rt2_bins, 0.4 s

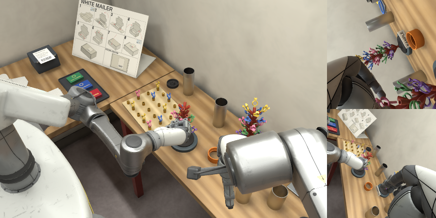R 388 -197 389, 0 0 -100, 71 70 0, 104, tips 9 -10 133, 25 112 135, 7 113 135, -11 113 131. L 561 132 160, 78 57 -24, -60 80 -3, 7, tips 16 -34 134, 16 -67 136, 7 -48 70, -11 -46 62. Base. Camera 69 -405 960, 43 56 -71, 77 -64 -3

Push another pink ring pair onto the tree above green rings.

0 128 128 128 128 128 128 0 128 128 128 128 128 128 128 128 128 128 128 128 128 129 127 130 135 126 255 128 128 128 128 128 128 128 128 128 128 128 128 128 128 128
